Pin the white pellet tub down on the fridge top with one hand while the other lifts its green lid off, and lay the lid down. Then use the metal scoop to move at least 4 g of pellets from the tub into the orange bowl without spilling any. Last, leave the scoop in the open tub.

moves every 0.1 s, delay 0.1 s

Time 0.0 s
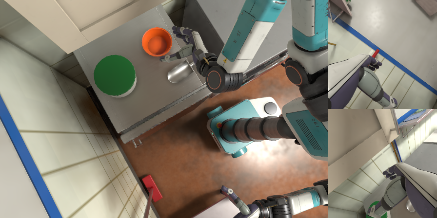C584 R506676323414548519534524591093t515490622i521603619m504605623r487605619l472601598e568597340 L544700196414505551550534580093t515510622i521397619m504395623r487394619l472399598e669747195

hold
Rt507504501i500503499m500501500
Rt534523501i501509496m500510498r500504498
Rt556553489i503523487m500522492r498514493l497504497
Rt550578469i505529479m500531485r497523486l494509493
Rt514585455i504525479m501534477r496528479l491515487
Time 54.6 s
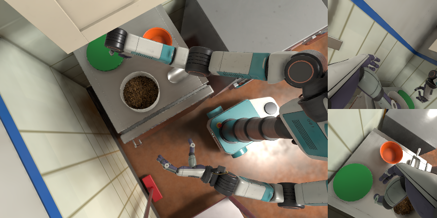C584 R449757345445582487571554545039t515521622i524574623m507574623r492531578l482532570e536718321 L510726239452526584588513546093t520520618i524383611m505393622r487395620l472398598e628749191

R504503489508483498500
R505502489508483498500
R505502489508484498500
R505502489508484498500
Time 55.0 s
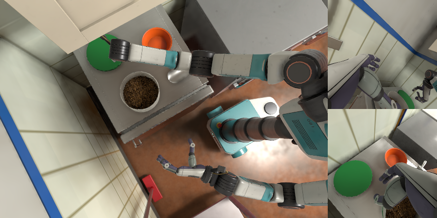C584 R451759340451586485558545568039t515521622i524574623m507574623r492531578l482532570e540723321 L510726239452526584588513546093t520520618i524383611m505393622r487395620l472398598e628749191

R504502489509484498500
R504502489509483499500
R504502489508483499500
R504502490508484498500
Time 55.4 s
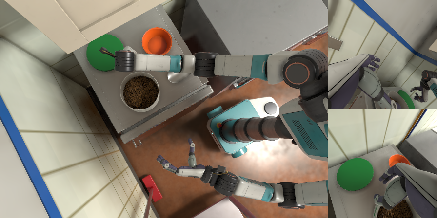C584 R453760335457589485539534585039t515521622i524574623m507574623r492531578l482532570e544728322 L510726239452526584588513546093t520520618i524383611m505393622r487395620l472398598e628749191

R504502490508484498500
R504502489508483498500
R505502489509483498500
R505502489509484498500
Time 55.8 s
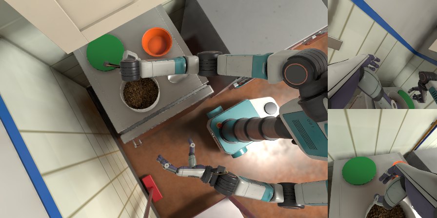C584 R455762330464592487517521596039t515521622i524574623m507574623r492531578l482532570e548731324 L510726239452526584588513546093t520520618i524383611m505393622r487395620l472398598e628749191

R504502489508484498500
R504502488508484498500e508503511
R505502488508483498500
R505503489508483498500
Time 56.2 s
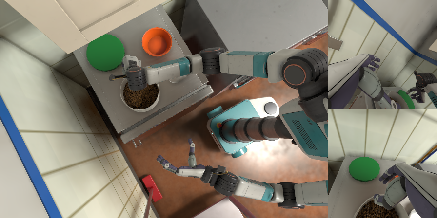C584 R457763325469595491493508599039t515521622i524574623m507574623r492531578l482532570e551732328 L510726239452526584588512546093t520520618i524383611m505393622r487395620l472398598e628749191

R504502489508484498500
R504502488508484498500
R505502488508483498500
R505502489508483498500
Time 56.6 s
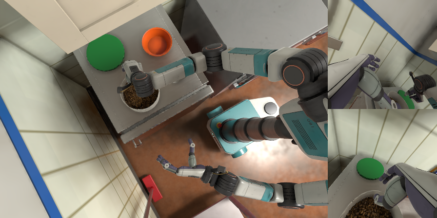C584 R459764320474597496469496595039t515521622i524574623m507574623r492531578l482532570e554733332 L510726239452526584588513546093t520520618i524383611m505393622r487395620l472398598e628749191

R505503489509484498500
R505503488509484498500
R504502488508483498500
R504502489508483498500e504495513
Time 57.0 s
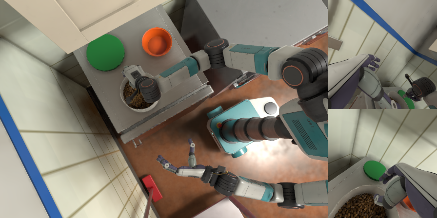C584 R461765315477597503446485583039t515521622i524574623m507574623r492531578l482532570e557733336 L510726239452526584588513546093t520520618i524383611m505393622r487395620l472398598e628749191

R505503489508484498500e503494513
R505503489508484498500
R505506488508483498500
R504510488508484499500
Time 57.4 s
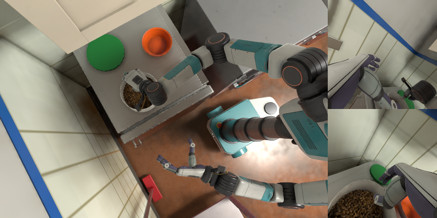C584 R463767311479597510427477564039t515521622i524574623m507574623r492531578l482532570e558731341 L510726239452526584588513546093t520520618i524383611m505393622r487395620l472398598e628749191

R503519492506488499500
R501526495504492499500
R499530498
R496527501500499500500
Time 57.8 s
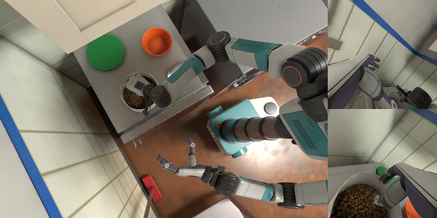C584 R463778308479597514419474552039t515521622i524574623m507574623r492531578l482532570e560732340 L510726239452526584588513546093t520520618i524383611m505393622r487395620l472398598e628749191

R493518503
R489507505
R486502506
R485500506
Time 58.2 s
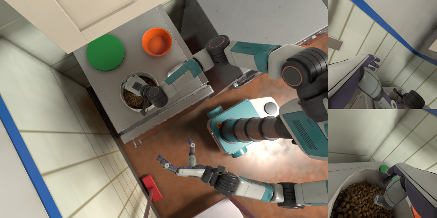C584 R459783310479597514418475552038t515521622i524574623m507574623r492531578l482532570e558733337 L510726239452526584588513546093t520520618i524383611m505393622r487395620l472398598e628749191

R484500507
R479500509
R475500511m500505500
R474500512
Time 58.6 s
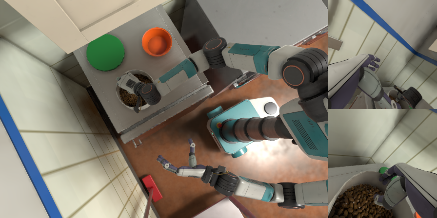C584 R450783314478597514419474552037t515521622i524574623m506571622r492531578l482532570e553731334 L510726239452526584588513546093t520520618i524383611m505393622r487395620l472398598e628749191

R474500512m500506501
R473500511
R473500511
R474499511m500505501
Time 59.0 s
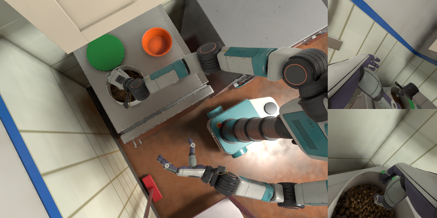C584 R439783319479597514419475552038t515521622i524574623m506574623r492531578l482532570e546728327 L510726239452526584588513546093t520520618i524383611m505393622r487395620l472398598e628749191

R479498509
R485497506
R497494501
R507490497e505500513
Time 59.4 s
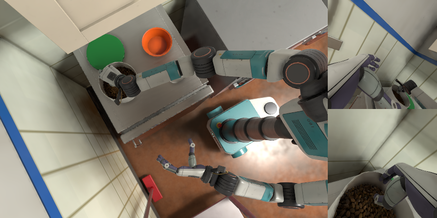C584 R432782321479597514419475552040t515521622i524574623m506577623r492531578l482532570e542725324 L510726239452526584588512546093t520520618i524383611m505393622r487395620l472398598e628749191

R511483496m500499500e508500518
R511475497m500497500
R510467496
R509463496
